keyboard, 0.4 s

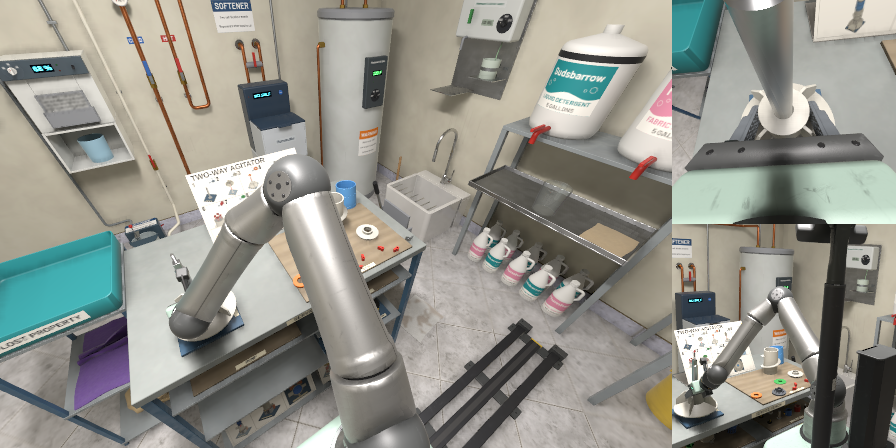R -384 635 431, -42 64 64, 84 0 55, 68. Base. Camera 736, 0 65 76, 100 0 0

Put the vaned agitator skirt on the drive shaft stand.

> f14 z23
